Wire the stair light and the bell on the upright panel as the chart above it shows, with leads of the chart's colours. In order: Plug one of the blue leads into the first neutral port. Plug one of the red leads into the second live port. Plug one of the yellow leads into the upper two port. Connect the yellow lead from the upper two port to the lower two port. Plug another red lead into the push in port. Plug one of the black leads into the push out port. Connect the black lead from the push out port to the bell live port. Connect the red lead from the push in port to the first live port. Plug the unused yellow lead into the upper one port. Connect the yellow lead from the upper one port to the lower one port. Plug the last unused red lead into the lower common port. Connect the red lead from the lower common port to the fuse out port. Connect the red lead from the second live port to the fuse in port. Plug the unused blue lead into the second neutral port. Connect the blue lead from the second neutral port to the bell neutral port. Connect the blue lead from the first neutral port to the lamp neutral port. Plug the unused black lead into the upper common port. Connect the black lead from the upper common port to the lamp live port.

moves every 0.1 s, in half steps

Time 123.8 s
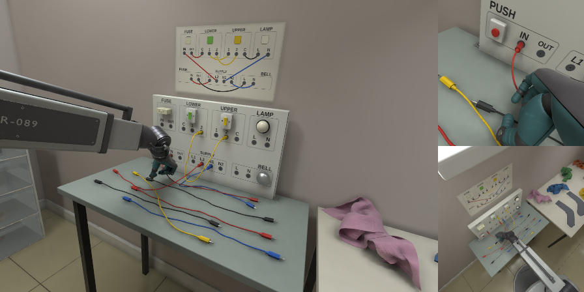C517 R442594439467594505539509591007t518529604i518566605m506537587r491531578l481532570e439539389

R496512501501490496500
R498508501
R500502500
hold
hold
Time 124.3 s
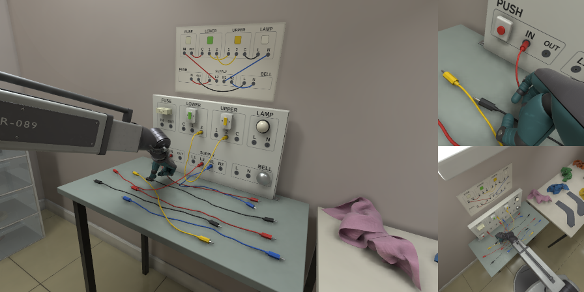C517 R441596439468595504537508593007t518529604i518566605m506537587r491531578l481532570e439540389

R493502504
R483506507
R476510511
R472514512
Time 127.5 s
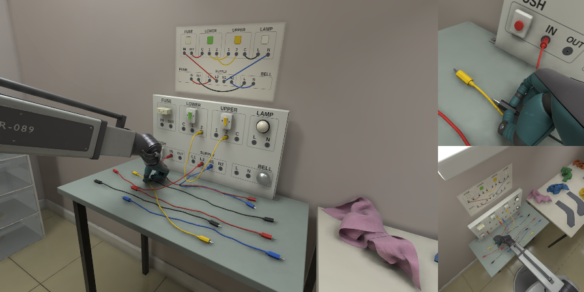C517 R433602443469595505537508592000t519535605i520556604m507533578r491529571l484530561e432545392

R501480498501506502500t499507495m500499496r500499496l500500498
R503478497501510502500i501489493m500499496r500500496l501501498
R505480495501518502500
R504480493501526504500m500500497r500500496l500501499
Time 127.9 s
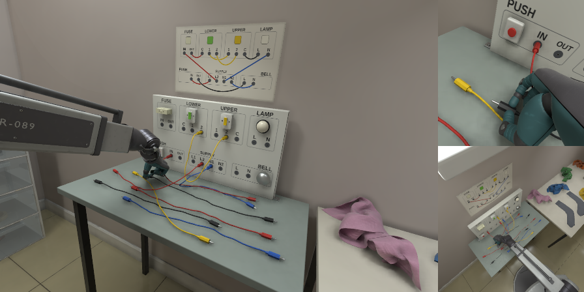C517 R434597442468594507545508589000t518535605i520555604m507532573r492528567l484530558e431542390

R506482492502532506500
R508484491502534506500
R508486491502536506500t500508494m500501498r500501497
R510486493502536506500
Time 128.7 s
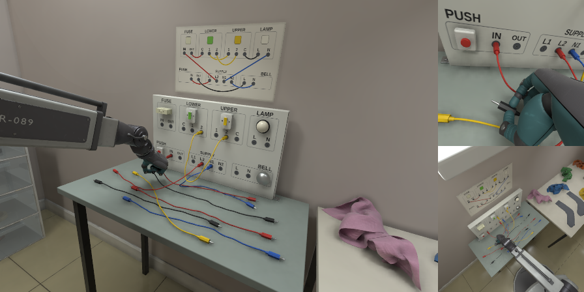C517 R437591440469591527583512555000t518535606i520555604m507533570r492529564l483531556e423537386

R516492506502536506500
R519494507502536506500
R519494509502538506500
R520494511502538506500
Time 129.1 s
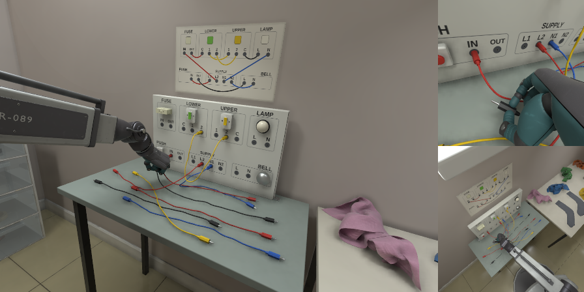C517 R441589442474590536594515530000t518535606i520555604m507533570r492529564l483531556e421536390

R521494515502536506500
R522494519502536506500
R523496521501536504500
R523496523501536504500
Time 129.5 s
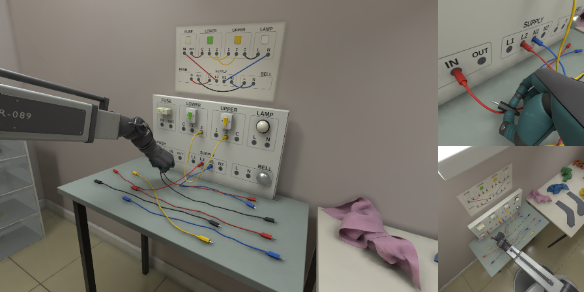C517 R445588446481588543598519504000t518535606i520555604m507533570r492529564l483531556e420535397

R526496526502536506500
R527496528502536506500
R525496530502536506500
R523496531501532504500
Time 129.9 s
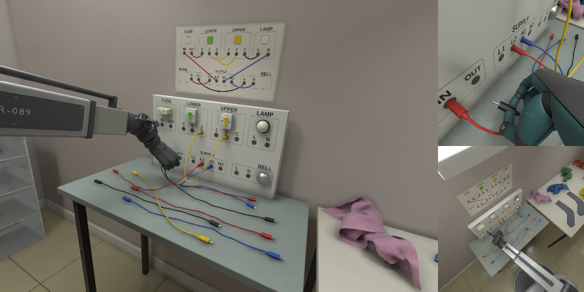C517 R451587453490587548594524477000t518535606i520555604m507533570r492529564l483531556e422534408

R518498526501526504500
R515500523501522504500
R512500520501514502500
R510500514500506500500
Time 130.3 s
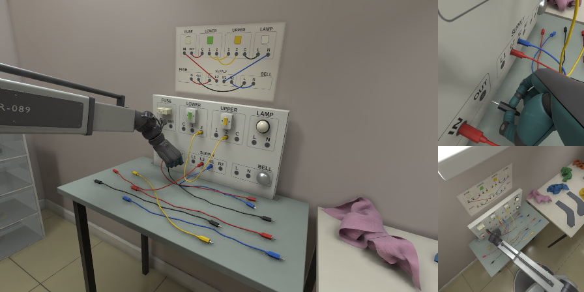C517 R454587458496586550589526462000t518535606i520555604m507533570r492529564l483531556e423534417

R506500507500502500500
hold
hold
hold
R502496501500504500500
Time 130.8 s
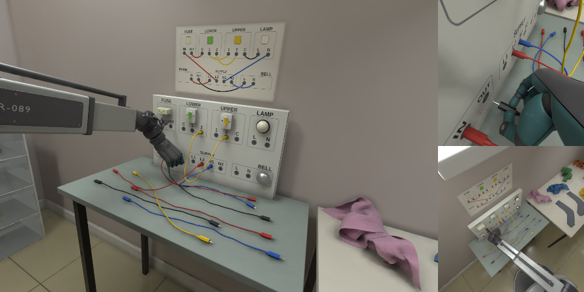C517 R455587459497587550589526461000t518535606i520555604m507533570r492529564l483531556e423534418

R502494506501508502500
R503494510501508502500
R505498509
R507500509
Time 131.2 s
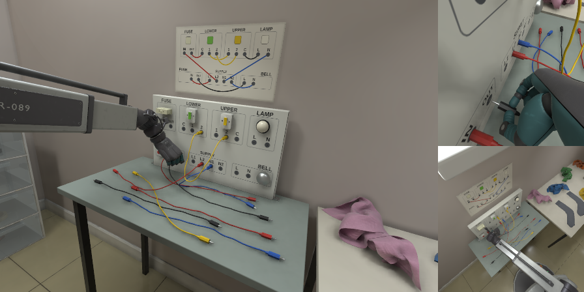C517 R455586461499586550586526457000t518535606i520555604m507533570r492529564l483531556e423533421

R506500507
R505500505
hold
hold
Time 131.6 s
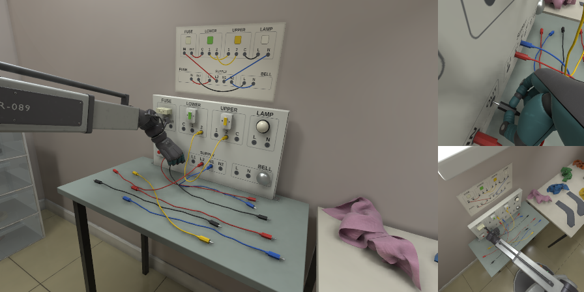C517 R456586462499586550586526457000t518535606i520555604m507533570r492529564l483531556e424533422

hold
R502494501t502512491i503486490m500500501r500500499
R505490503t502517487i504482486
R508492506
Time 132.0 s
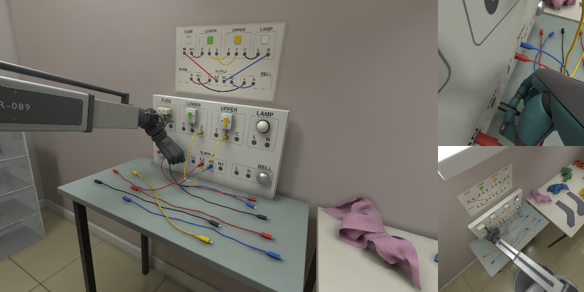C517 R456585462499586550586526457000t517536606i519555604m507533570r492529564l483531556e424532422

R509498510
R507500510m500500499
hold
hold
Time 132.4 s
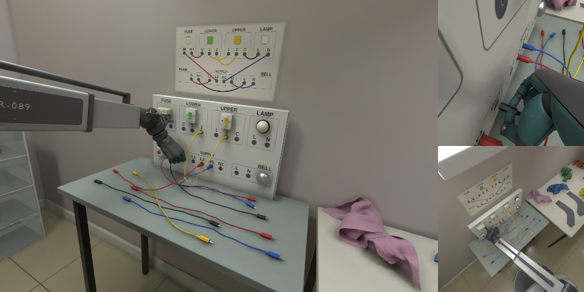C517 R457584463499586550586526457000t517536606i519555604m507533570r492529564l483531556e425532423

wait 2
Rt503515489i504484488
Rt501507496i501493496
Rt500499500i500501500r500500499l500500499
Rr500500499l500500499
R501504498t500499500r500500501l500500501
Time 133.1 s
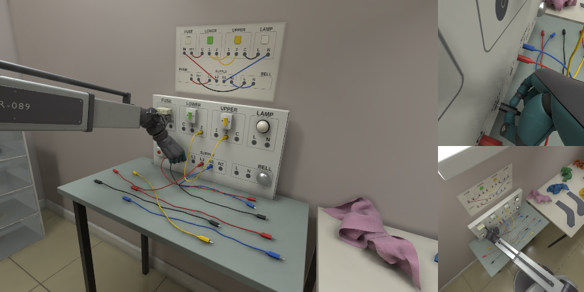C517 R457584463499586551586526457000t516535606i519557604m507533570r492529564l483531556e425532423

R498506492t500499500i500501500r500500501l500500501
R494508487t500497499i499502500
R491508484t501504497i500497498m499504517r499502513l500501514
R492506486t502510494i502492495m500503514r499502510l500501512
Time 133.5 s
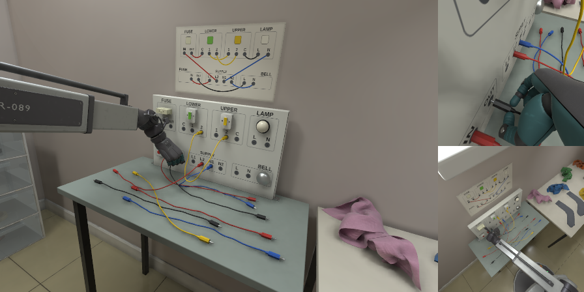C517 R455586460499586550586526457000t517534605i519557604m506533577r492529571l483531563e424533421

R495504489t502515493i502488493m500501507r499501504l501501506
R501502496t501509496i501493496m500499496r500499496l501500497
Rm500498496r500499496
R502500501t501508495i500492495m500499496r500499496l501500496
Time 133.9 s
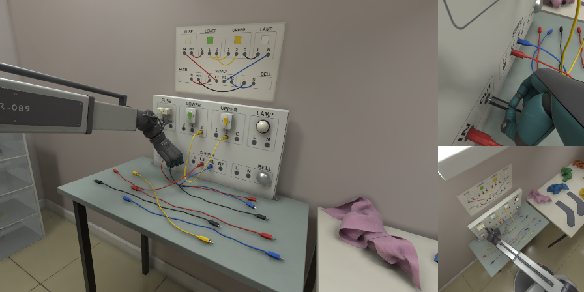C517 R455587460499586550586526457000t517539604i519555603m507533578r492529572l483531563e423533420

Rt501505497i501495497m500499496r500499496l501500496
Rm500499496r500499496
Rt501506497i501495497m500499496r500499496l501500497
R502500501m500499496r500500496l500500498
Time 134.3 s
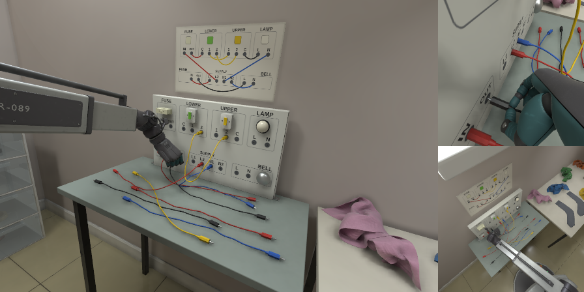C517 R455587460499586550586526457000t517539603i520554603m507532574r492528568l483531558e423534420

hold
R504498505m500500497r500500497l500500499
R505498509r500500497
R505498511i501494497
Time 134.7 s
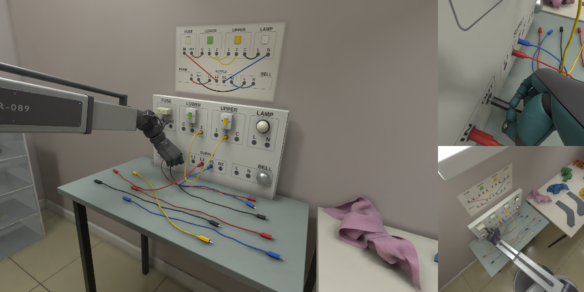C517 R455586460499586550586526457000t516539603i519555603m507532571r492528565l483531557e423533421

R506498513t502508496i501493496
R508498514t503509495i502491495
R508500514t503510495i502490494
R509500516t504511494i503489493
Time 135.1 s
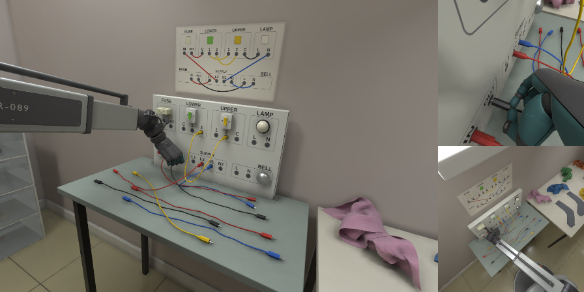C517 R455586461499586550586526457000t515539603i519555603m507532570r492528565l483531556e424533421

R507500517t504512493i503488492
hold
hold
R501502502
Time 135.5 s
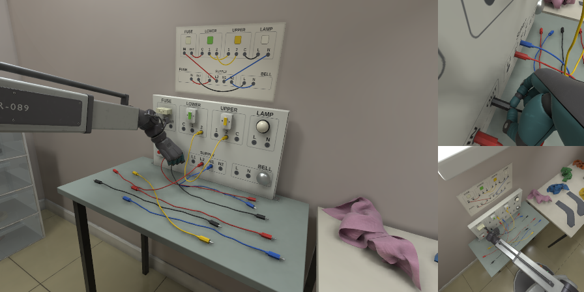C517 R456586462499586551586526457000t515539603i519555603m507532570r492528565l483531556e424533422

R496502495t504509495i502491494m500500502r500501500l500500502
R496500493t502501500i500500499m500500506r500501505l500500507
R496498493t501493501i499509502m500501511r499502511l500501508
R497494488t499492501i498511502m500502509l500500508
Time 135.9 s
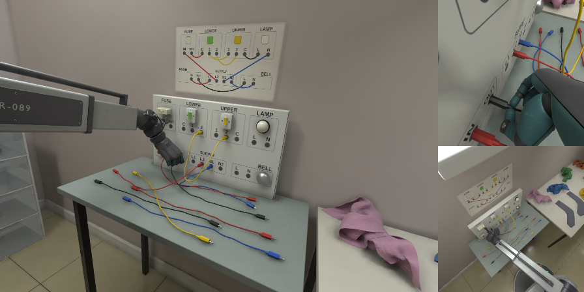C517 R455586461499586550586526457000t518536604i519559603m507532578r492530572l483531563e423533421

R497490482t499497501i499503501m500502506
R498484470498502501500t500499500i500501500m500501503r500501504l500501506
R496482457498504501500t501498500i500502501m500501503r500501503l500501505
R499480440498510499500t500495501i499505501m499501503l500501502
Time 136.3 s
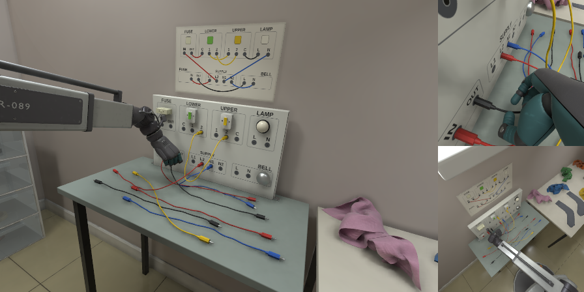C517 R453582453500587550585526455002t518532604i518563605m507534583r491531578l482532569e422530415

R503478422498518499500t500495501m499501503l500501502
R507478409498522499500t500497500m500501503
R516480402497524497500m500501502
R523484400497526497500m500501502
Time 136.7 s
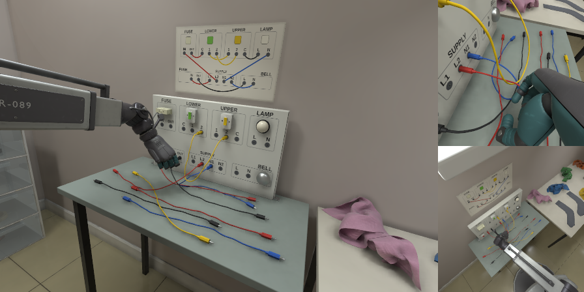C517 R456578432510587548577524441008t518529604i518567605m506535586r491531579l482532570e420526401

R530488400495526497500
R539492404495528497500
R546494406495530497500
R555498409495530497500
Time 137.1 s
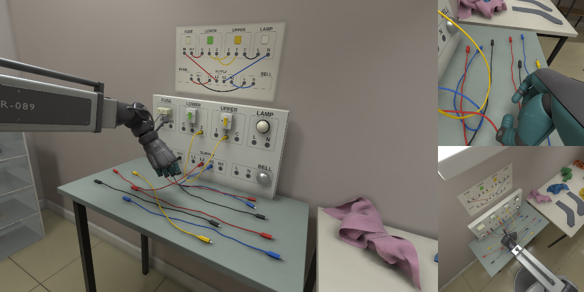C517 R465576411521588542564521426008t518529604i518567605m506536587r491531579l482532570e424524387

R563502415495530497500
R572508425495532497500
R583512433495534497500
R590516445495534497500
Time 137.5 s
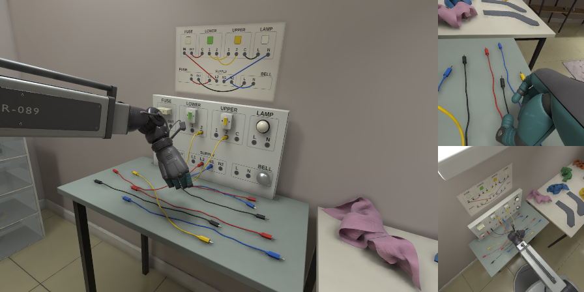C517 R481578395531589534545518412008t518529604i518567605m506536587r491531579l482532570e435526380

R596520458495534495500
R600524471495534495500
R603528483495534495500
R605532495495534497500
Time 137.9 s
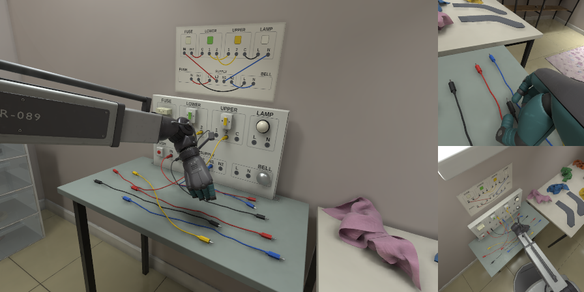C517 R503583389540589521522513403008t518529604i518567605m506536587r491531579l482532570e455531384

R604534506495532497500
R600536515495530495500
R593536519496530495500
R578534519497526497500
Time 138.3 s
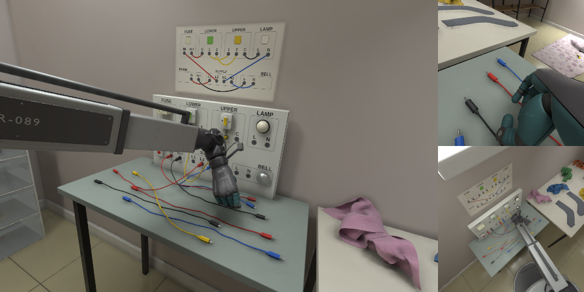C517 R524590392546588509499510401008t518529604i518567605m506536587r491531579l482532570e479539396

R561530518498522499500
R541524513498516499500
R527518507499508498500
R513510502
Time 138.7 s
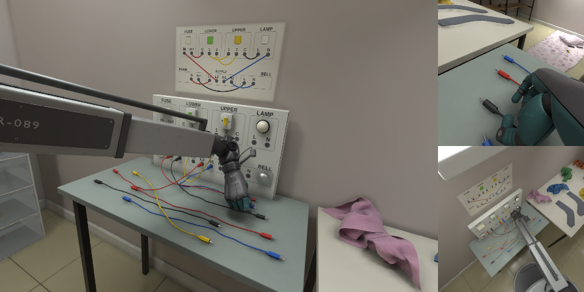C517 R532595394548588503489509401008t518529604i518567605m506536587r491531579l482532570e491545403

R504504501500500500500
hold
hold
hold
R510502497500502500500
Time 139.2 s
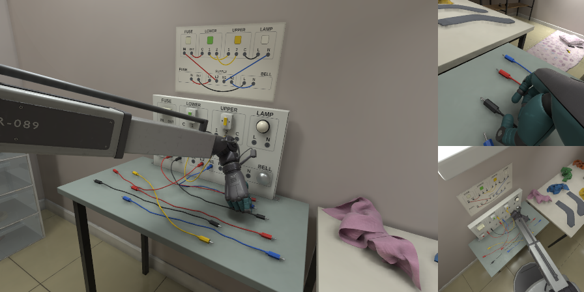C517 R532595394548588503489509401008t518529604i518567605m506536587r491531579l482532570e491546403

R520506496
R528510496500502500500
R530514496500504500500
R526520495
